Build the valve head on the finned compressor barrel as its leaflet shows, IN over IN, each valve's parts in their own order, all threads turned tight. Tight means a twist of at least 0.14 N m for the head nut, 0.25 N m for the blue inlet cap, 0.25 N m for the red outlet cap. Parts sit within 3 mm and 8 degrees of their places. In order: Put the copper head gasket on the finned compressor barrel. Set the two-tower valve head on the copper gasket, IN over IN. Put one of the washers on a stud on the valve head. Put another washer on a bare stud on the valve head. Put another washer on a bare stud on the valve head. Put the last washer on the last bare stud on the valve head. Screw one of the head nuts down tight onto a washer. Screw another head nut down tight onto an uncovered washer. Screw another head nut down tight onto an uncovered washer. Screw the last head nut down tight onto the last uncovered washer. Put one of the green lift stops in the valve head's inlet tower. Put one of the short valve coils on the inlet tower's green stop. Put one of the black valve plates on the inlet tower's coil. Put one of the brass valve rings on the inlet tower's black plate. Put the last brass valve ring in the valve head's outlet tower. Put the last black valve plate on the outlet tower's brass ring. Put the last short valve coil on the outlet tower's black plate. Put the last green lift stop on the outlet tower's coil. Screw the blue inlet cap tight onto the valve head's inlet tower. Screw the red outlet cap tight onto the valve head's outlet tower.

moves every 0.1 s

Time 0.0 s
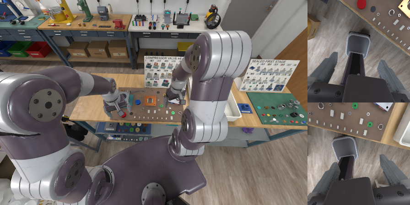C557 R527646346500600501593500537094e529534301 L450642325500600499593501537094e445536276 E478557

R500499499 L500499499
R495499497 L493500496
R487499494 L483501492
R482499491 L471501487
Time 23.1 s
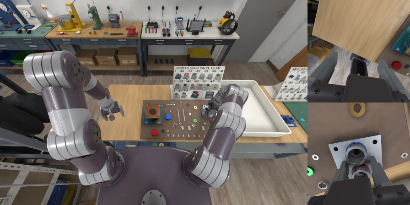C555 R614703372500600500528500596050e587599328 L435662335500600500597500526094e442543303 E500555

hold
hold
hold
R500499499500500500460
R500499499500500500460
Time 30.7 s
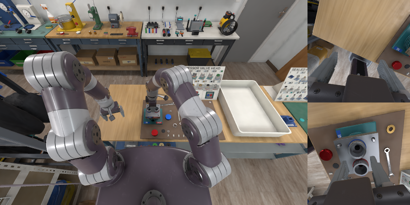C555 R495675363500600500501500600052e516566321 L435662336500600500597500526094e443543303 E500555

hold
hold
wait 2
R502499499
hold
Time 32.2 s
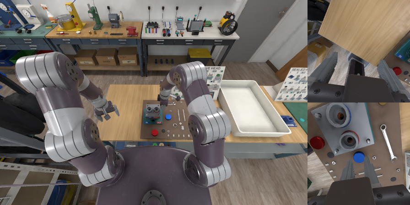C555 R518676365500600499518501598025e529564323 L427662336500600500593500536094e438544302 E500555

R548517501500515500500
R548517501500515500500
R547517502501515499500
R547517503501516499500 L500499499
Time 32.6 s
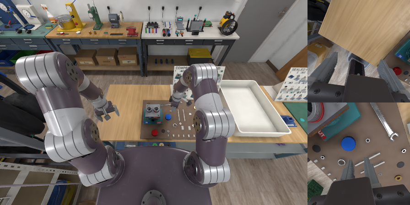C555 R536683366499600499537501593025e541569328 L427662336500600500593500536094e438543303 E500555

R547517503500516499500
R547518502500515499500
R546518502501513499500
R546518503501512499500
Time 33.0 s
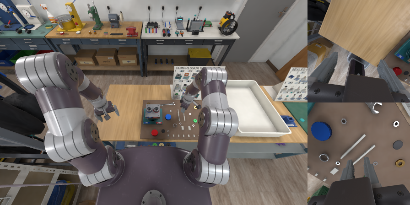C555 R559692367499600499559501580025e555576331 L427662336500600500593500536094e438543302 E500555

R543519503500510499500
R533520502500506499500
R522518500
R511511499501501499500
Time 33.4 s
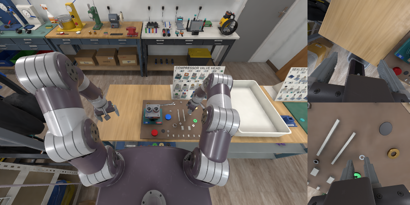C555 R573701369500600499567501574025e564584332 L427662336500600500593500536094e438543302 E500555

R503503499
hold
hold
hold
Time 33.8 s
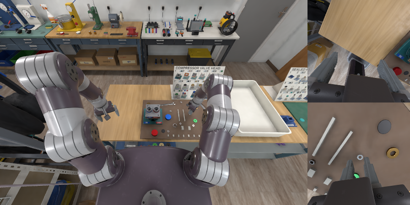C555 R574702369500600500567500574025e565585333 L427662336500600500593500536094e438543302 E500555

hold
hold
R500499500
hold
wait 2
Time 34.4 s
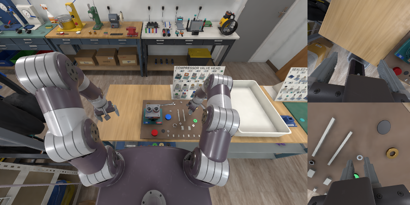C555 R574702369500600500567500574025e565585333 L427662336500600500593500536094e438543302 E500555

R500508501
R500517502
R500517501500499500500
R500512500
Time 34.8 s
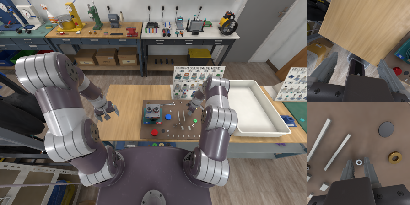C555 R574707370500600499567500574025e565590334 L427662336500600500593500536094e438543302 E500555

R500507499
R499504498
hold
hold
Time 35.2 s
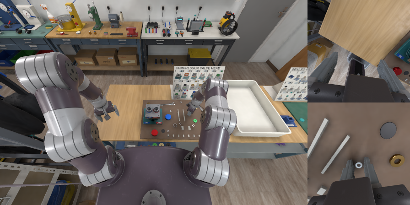C555 R574710370500600500567500574025e565592335 L427662336500600500593500536094e438543302 E500555

R500501498
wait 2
R499500498
R499499498
R499500498
hold
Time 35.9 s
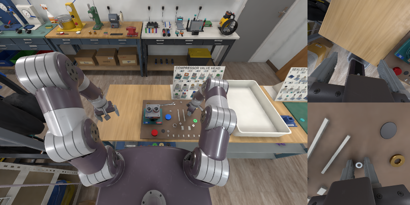C555 R574709370500600500567500574025e565592335 L427662336500600500593500536094e438543302 E500555

R499501498
hold
hold
R499501498500500501491
hold
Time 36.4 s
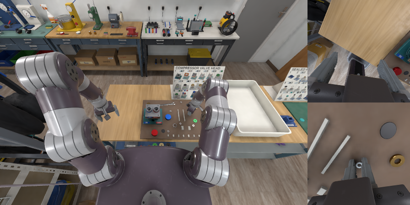C555 R574710370500600501567500574016e565592335 L427662336500600500593500536094e438543303 E500555

R500501498499500500500
hold
hold
hold
R500501499500500500495
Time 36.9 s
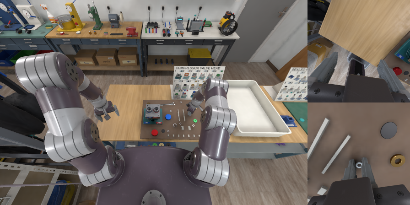C555 R574710370500600500567500574016e565592335 L427662336500600500593500536094e438543303 E500555

hold
hold
hold
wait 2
R495490499
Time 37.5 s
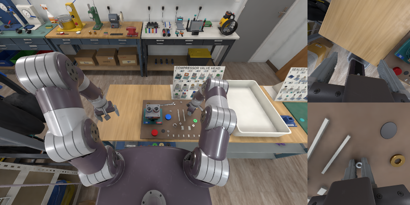C555 R574709370500600500567500574015e565592335 L427662336500600500593500536094e438543303 E500555

R489480499500502500500
R477472501500505500500
R464471502499507500500
R456473502499509500500
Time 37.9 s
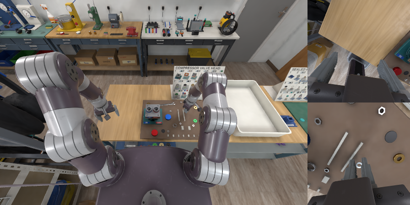C555 R562698370501600500573500568015e558583333 L427662336500600500593500536094e438543302 E500555

R452476502500511501500
R451478503500511501500
R451478503500512501500
R452479503500513501500
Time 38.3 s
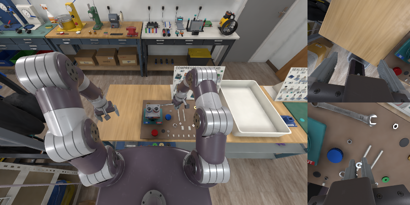C555 R541688372501600500584499554015e544575331 L427662336500600500593500536094e438543302 E500555

R452479503500512501500
R451479503500511501500
R450479503499511501500
R452481503499510500500
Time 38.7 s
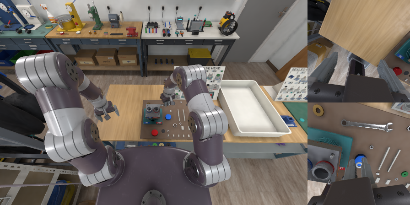C555 R522681373500600500592500540015e532571328 L427662336500600500593500536094e438543302 E500555

R456485502500508500500
R466493502500505501500
R477500501
R489502500
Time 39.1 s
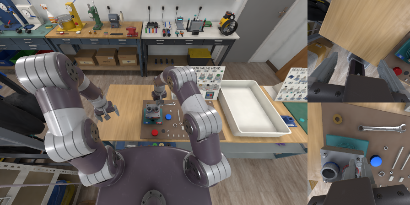C555 R506677374500600499594500533015e523571327 L427662336500600500593500536094e438543302 E500555

hold
hold
hold
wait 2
R501499499
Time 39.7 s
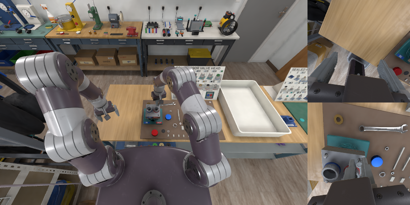C555 R506678374500600499594500533015e523572327 L427662336500600500593500536094e438543302 E500555

hold
hold
R502502498501500500492
R502505498
R501506499
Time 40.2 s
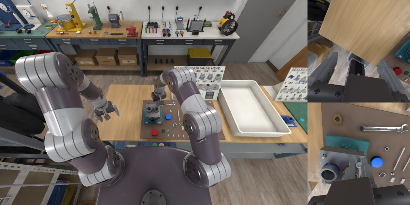C555 R506679374500600500594500533014e523572327 L427662336500600500593500536094e438543302 E500555

R501505500
R501504500
R501504499
hold
